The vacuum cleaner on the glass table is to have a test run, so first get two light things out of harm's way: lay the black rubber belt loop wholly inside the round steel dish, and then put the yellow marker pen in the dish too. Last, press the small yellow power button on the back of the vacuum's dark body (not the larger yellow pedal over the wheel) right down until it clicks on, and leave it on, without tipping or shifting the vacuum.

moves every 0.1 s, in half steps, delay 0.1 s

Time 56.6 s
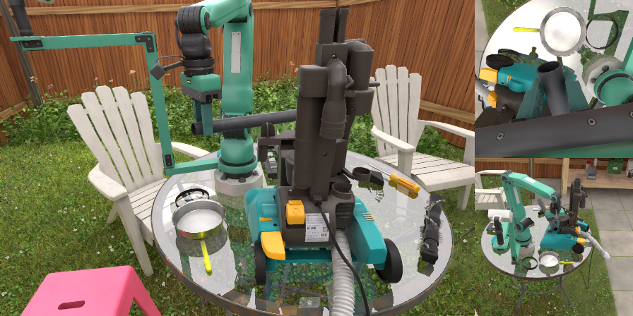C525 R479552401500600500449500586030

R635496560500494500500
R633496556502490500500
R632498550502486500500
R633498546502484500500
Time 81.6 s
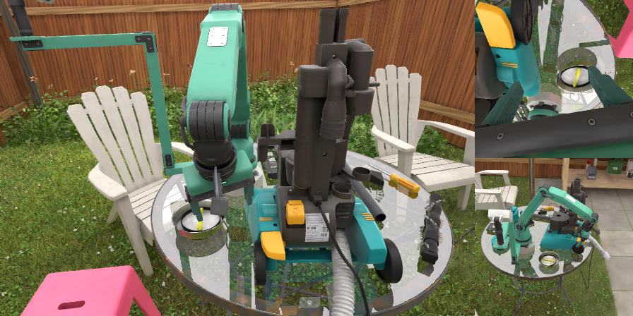C525 R490580362501592540406514471101

R591484461517486507500
R569488470514488504500
R541494482
hold
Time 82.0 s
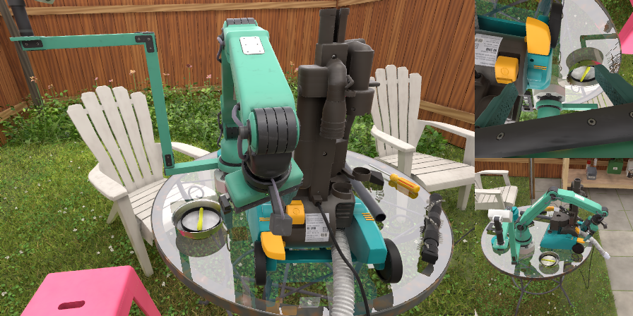C525 R506577355495587549408515464110

R505500497502500500500
hold
hold
hold
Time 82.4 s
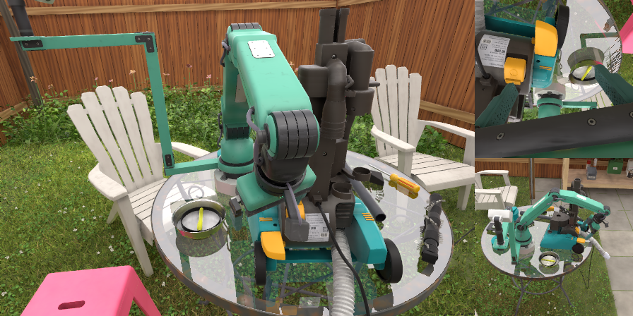C525 R508577353493586551408515463110

hold
R504504511500500500500
R511510524500500502500
R517518537
R518528543499498504500
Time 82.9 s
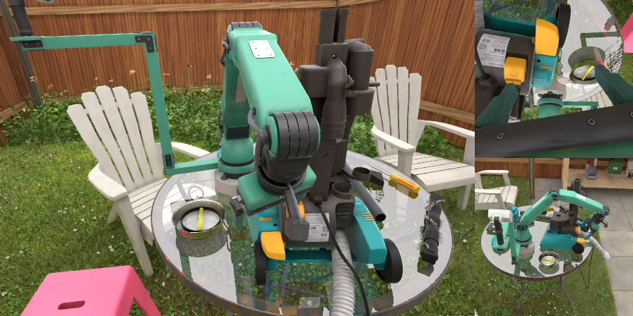C525 R509577355493586551408514463110

R515534535
R509538524
R504534511
R501528504
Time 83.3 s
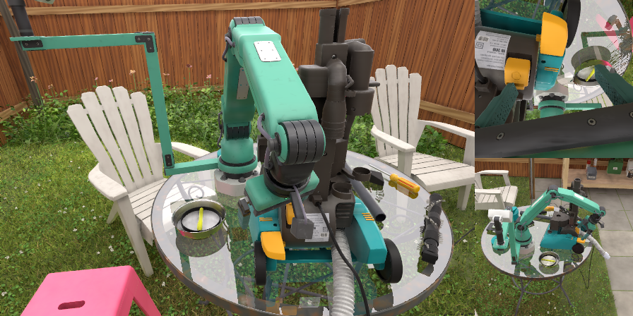C525 R511582360491586551408513462110

R500520502
R500518502
R500516502
R500520502
